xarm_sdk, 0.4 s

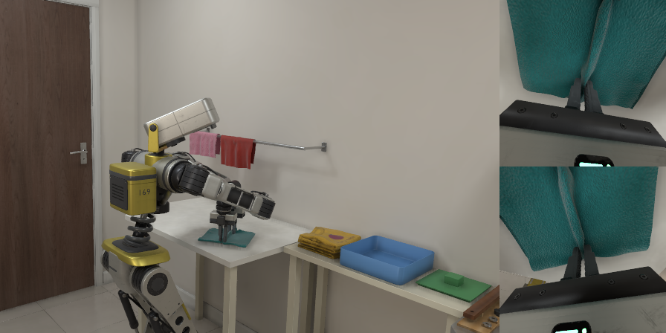R 365 2 21, 0 1 -100, 55 -83 -1, 8. L 474 70 19, 1 0 -100, -55 83 0, 9. Base. Camera -833 -1451 649, 67 73 -16, 74 -67 4
right.set_servo_cartesian([364.6, 1.9, 20.7, -179.5, -0.6, 33.4])
right.set_gripper_position(64)
left.set_servo_cartesian([473.8, 70.4, 19.1, -179.9, 0.3, -146.5])
left.set_gripper_position(66)
base.move(0.0, 0.0, 0.0)

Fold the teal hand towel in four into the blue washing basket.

right.set_servo_cartesian([364.9, 0.7, 20.6, -179.6, -0.1, 33.4])
right.set_gripper_position(36)
left.set_servo_cartesian([473.0, 71.4, 19.2, -180.0, 0.2, -146.6])
left.set_gripper_position(33)
